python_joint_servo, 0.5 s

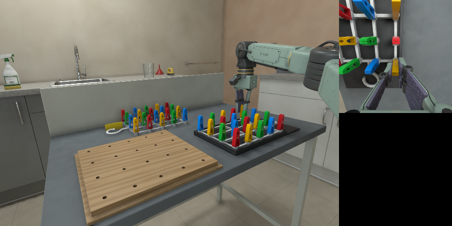R joints 39 101 -87 45 -84 99 -106, 880 -186 69, 0 0 -100, 92 39 0, 12. Torso joints 545. Camera 146 228 281, 96 -11 -27, -13 -99 -4
arm.servo_j([0.678, 1.760, -1.525, 0.785, -1.466, 1.733, -1.850])
arm.gripper.move(0.012)
torso.move(0.545)

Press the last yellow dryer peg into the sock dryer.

arm.servo_j([0.681, 1.756, -1.527, 0.791, -1.467, 1.729, -1.847])
arm.gripper.move(0.007)
